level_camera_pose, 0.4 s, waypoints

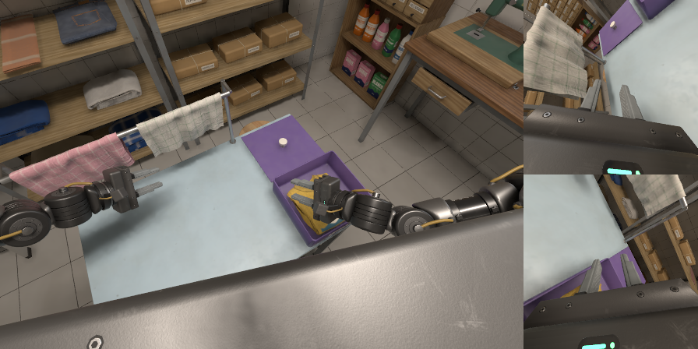R 97 601 298, -69 50 53, -6 -77 64, 35. L -306 600 335, 59 49 64, 5 77 -64, 35. Base. Head -12 60. Camera 796, 0 87 50, 100 0 0
R524650325431550553494423564035 L423650334559549564505577436035 B500500500 E500500

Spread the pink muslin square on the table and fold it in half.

R524650324 L424650334 B510501643 E499500
